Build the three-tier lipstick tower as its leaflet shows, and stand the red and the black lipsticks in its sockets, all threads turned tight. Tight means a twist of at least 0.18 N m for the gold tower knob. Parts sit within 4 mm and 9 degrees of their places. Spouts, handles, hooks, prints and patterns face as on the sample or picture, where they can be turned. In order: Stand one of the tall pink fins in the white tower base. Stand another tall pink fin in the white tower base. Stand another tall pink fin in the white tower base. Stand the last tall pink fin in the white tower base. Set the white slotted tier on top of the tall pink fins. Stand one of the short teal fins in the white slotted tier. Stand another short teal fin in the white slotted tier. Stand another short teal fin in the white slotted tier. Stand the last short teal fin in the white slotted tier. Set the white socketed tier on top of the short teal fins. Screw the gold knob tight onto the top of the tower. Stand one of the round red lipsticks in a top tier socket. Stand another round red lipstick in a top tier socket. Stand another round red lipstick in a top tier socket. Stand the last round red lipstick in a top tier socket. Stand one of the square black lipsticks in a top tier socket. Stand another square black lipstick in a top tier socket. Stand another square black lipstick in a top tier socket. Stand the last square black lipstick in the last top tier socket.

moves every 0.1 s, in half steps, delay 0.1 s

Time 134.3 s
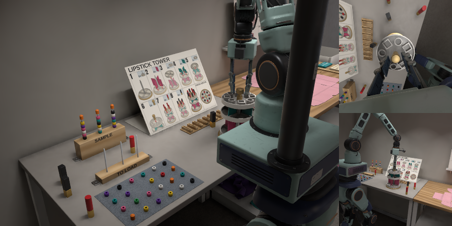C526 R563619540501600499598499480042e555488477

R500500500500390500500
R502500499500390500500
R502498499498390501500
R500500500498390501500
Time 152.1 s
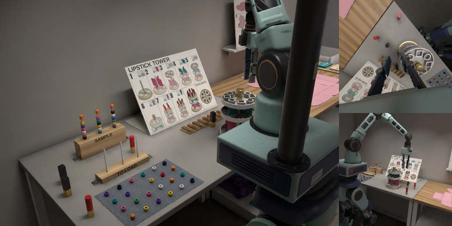C526 R579617567500600499527499404034e552501497

R543552576502462499500
R541560570502464501500
R537570563504464501500
R530580552504464501500
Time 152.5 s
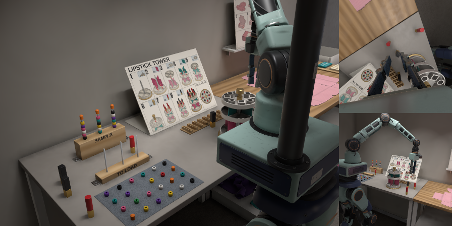C526 R589630582500600499552499415034e560515512

R520580538502470501500
R511570520502482499500
R504546507504492499500
R499520502
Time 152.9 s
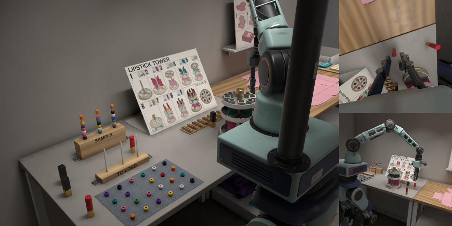C526 R592645587500600499565500424034e564525519

hold
R500500500500500500500
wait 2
R499516502
R497532505
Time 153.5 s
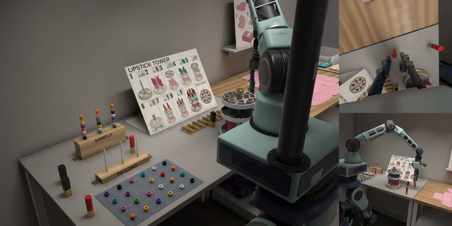C526 R592646587500600500565500424034e565526520

R497542503
R498538501
R498524501
hold
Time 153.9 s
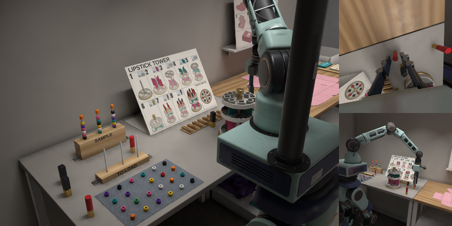C526 R591654587500600499565500424034e565531522

hold
R500498500500500500466
hold
hold
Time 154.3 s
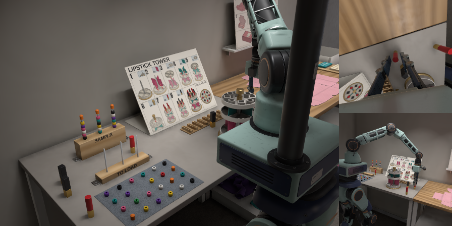C526 R591654588500600500565500424030e565531522

hold
hold
hold
R500496500
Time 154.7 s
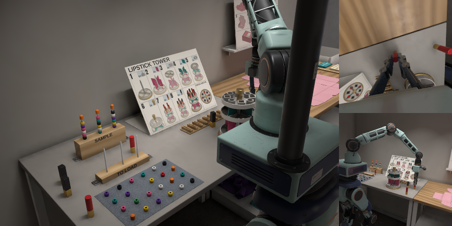C526 R591654588500600500565500424017e565531522

R500480500
R499458498500498500500
R498430492500490500500
R493412483500482500500
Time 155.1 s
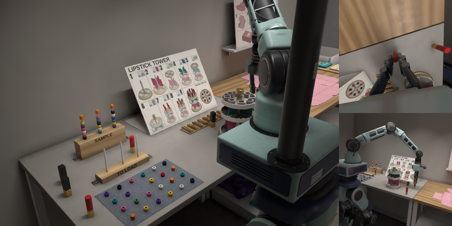C526 R591648587500600500566500425017e564525519

R487404473500480500500
R482406463498478501500
R477410452498476501500
R477416446498476499500
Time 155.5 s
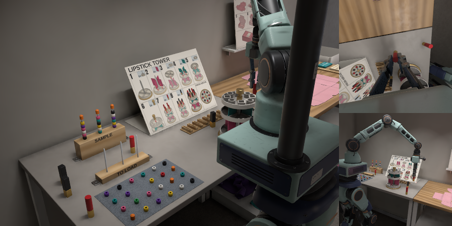C526 R588627581500600501577501437017e562509508

R471422437498478499500
R468430432498478501500
R466438426498476501500
R465446422498476501500
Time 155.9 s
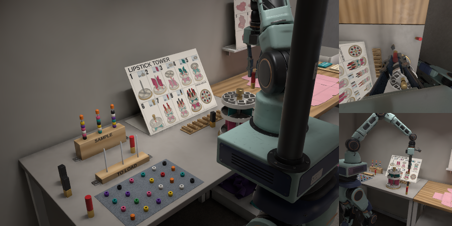C526 R581611567500600501587500451017e560495491

R461460417498476501500
R461476417498478501500
R473506443498488501500
R486530471
